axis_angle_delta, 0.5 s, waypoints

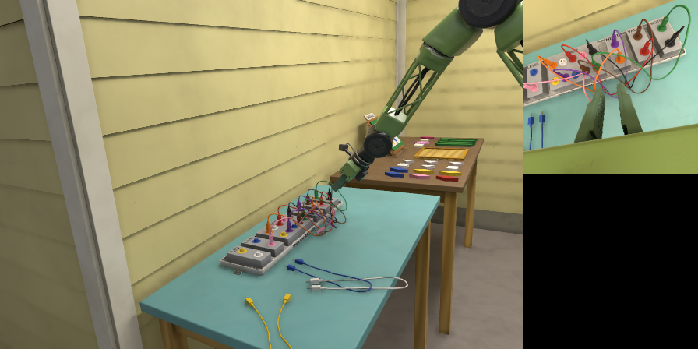R 878 -154 981, 66 -7 -75, -8 -100 3, 22. Base. Camera 356 1053 1400, 55 -80 -26, -83 -55 -8

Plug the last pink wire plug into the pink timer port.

position: -3.0 2.4 -3.4; rotation: 0.06 -0.61 0.79 24.3
base: 0.0 0.0 0.0
